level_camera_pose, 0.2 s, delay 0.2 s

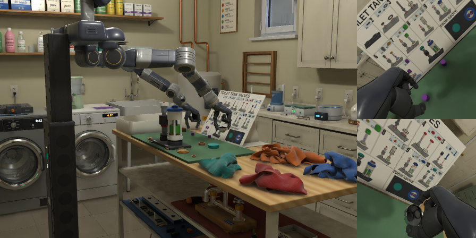R 228 346 2019, 1 100 -1, 95 -1 30, 30, tips 15 15 124, 15 77 125, 7 44 63, -9 41 57, -22 41 52. L 81 384 2281, 0 100 0, -96 0 -29, 21, tips 15 -21 124, 15 -72 125, 6 -43 74, -10 -40 66, -22 -39 60. Base. Camera 451, 0 15 99, 100 0 0
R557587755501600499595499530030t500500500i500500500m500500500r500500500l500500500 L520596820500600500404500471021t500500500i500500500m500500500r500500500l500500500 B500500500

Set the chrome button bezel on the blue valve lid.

R545574753500600499563501578015t501513498i501488498m500501499r499501499l500501498
